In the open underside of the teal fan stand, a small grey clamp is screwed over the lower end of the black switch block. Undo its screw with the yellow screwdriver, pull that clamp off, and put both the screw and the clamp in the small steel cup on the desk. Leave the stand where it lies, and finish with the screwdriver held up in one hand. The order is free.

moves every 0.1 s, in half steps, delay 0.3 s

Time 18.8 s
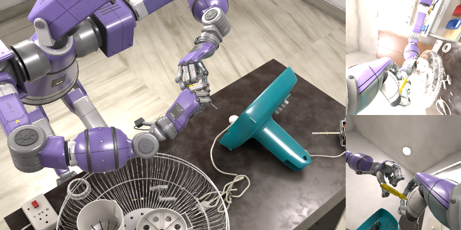C547 R520718466576534555529406518002t518534606i519557608m506545563r489543556e405719426 L511718472510567427575543550020t517478607i517429608m506456572r490460564e509697589

hold
L498494505
L499486516
L497476528
L494466536
L493464538
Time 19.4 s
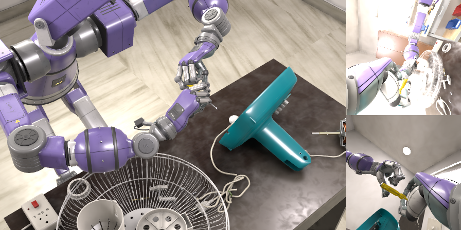C547 R520718466576534555529406518002t518534606i519557608m506545563r489543556e405719426 L510717473510568427575543550020t517477607i517429608m506456574r490460566e508697590

L495470533502500499500
L497482521
hold
L498498501500500500500
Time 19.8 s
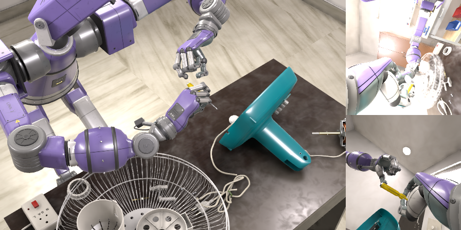C547 R520718466576534555529406518002t518534606i519557608m506545563r489543556e405719426 L509710481510567427575543550020t517477607i517429608m506456574r490460566e506702596

L500500500
hold
hold
Lt504498501i500497502m500500501
